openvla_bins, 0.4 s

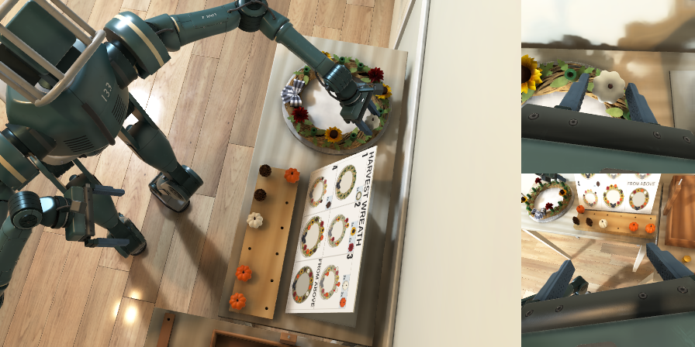R -318 99 1265, 77 12 63, 18 91 -39, 110. L 326 -150 1636, 57 51 64, -41 85 -32, 56. Base. Camera 2336, -2 -36 -93

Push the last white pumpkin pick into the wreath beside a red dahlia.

128 128 128 128 128 128 255 109 119 101 128 127 130 140 128 128 128
